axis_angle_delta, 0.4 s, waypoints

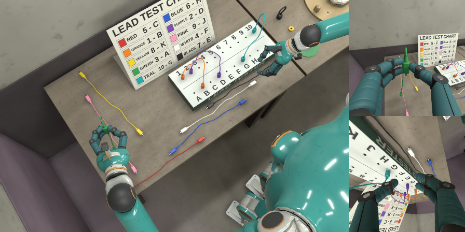R 397 -277 139, 37 34 -87, -67 74 0, 36, tips 0 -27 146, 12 26 147, -12 26 147. L 607 325 368, 78 -49 -40, -53 -85 0, 9, tips 0 12 144, 12 -14 146, -12 -14 146. Base. Camera 267 413 1351, 21 -24 -95, -77 -63 0

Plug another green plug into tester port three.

right position: 0.0 0.0 0.0; gripper: 3.6; thumb: 0.0 0.1 0.0; index: 0.0 0.0 0.0; middle: 0.0 0.0 0.0
left position: -5.0 -9.2 2.0; rotation: -0.25 -0.23 -0.94 25.3; gripper: 0.0; thumb: 0.0 -0.8 -0.3; index: 0.0 0.8 -0.3; middle: 0.0 0.7 -0.2
base: 0.0 0.0 0.0
